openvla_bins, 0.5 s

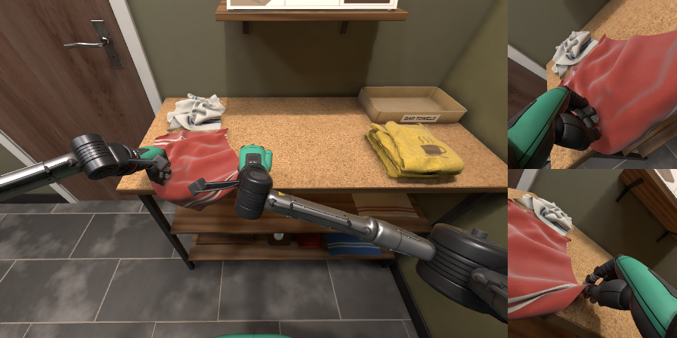R -12 4 562, 2 31 95, 1 -95 31, 0, tips 19 53 123, 27 61 127, 4 44 123, -13 46 122, -27 49 109. L -249 26 576, 0 65 76, -10 76 -64, 5, tips 15 -37 124, 21 -57 125, 4 -57 125, -13 -58 122, -28 -59 109. Base. Head 0 38. Camera 1257, 0 -68 -74

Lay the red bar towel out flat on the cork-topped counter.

129 132 128 128 128 128 0 128 128 128 128 128 128 128 128 128 128 128 128 128 128 128 129 115 140 128 142 144 16 128 128 128 128 128 128 128 128 128 128 128 128 128 128 128 128 128 128 128 128
